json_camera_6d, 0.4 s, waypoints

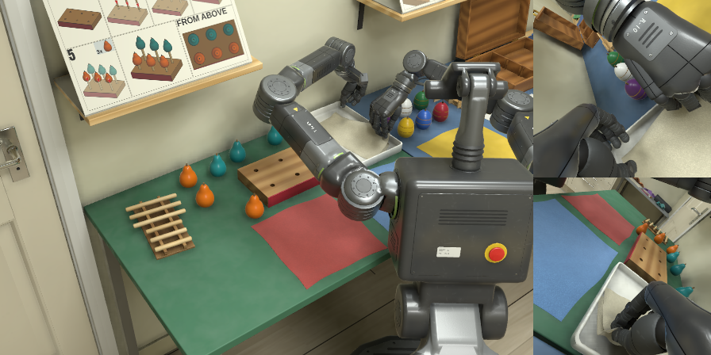R 354 -132 1819, -2 80 61, -82 33 -47, 0, tips 15 40 125, 21 49 125, 6 49 126, -12 47 122, -27 49 109. L 252 -232 1874, -21 71 68, -80 28 -54, 25, tips 15 -27 125, 21 -67 126, 4 -66 125, -12 -67 121, -28 -69 109. Base. Camera 1083, 0 -78 -62
{"right": {"position": [0.354, -0.132, 1.819], "rotation": [0.576, 0.506, -0.641, -0.817, 0.333, -0.471], "gripper": 0.000, "thumb": [0.015, 0.040, 0.125], "index": [0.021, 0.049, 0.125], "middle": [0.006, 0.049, 0.126], "ring": [-0.012, 0.047, 0.122], "little": [-0.027, 0.049, 0.109]}, "left": {"position": [0.252, -0.232, 1.874], "rotation": [0.564, 0.652, -0.506, -0.798, 0.275, -0.536], "gripper": 0.025, "thumb": [0.015, -0.027, 0.125], "index": [0.021, -0.067, 0.126], "middle": [0.004, -0.066, 0.125], "ring": [-0.012, -0.067, 0.121], "little": [-0.028, -0.069, 0.109]}, "base": [0.000, 0.000, 0.000]}

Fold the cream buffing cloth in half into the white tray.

{"right": {"position": [0.360, -0.138, 1.820], "rotation": [0.576, 0.504, -0.643, -0.817, 0.363, -0.448], "gripper": 0.000, "thumb": [0.021, 0.079, 0.102], "index": [0.018, 0.028, 0.114], "middle": [0.005, 0.037, 0.119], "ring": [-0.012, 0.048, 0.122], "little": [-0.027, 0.049, 0.109]}, "left": {"position": [0.253, -0.232, 1.874], "rotation": [0.564, 0.652, -0.506, -0.798, 0.275, -0.536], "gripper": 0.025, "thumb": [0.015, -0.027, 0.125], "index": [0.021, -0.067, 0.126], "middle": [0.004, -0.066, 0.125], "ring": [-0.012, -0.067, 0.121], "little": [-0.028, -0.069, 0.109]}, "base": [0.000, 0.000, 0.000]}
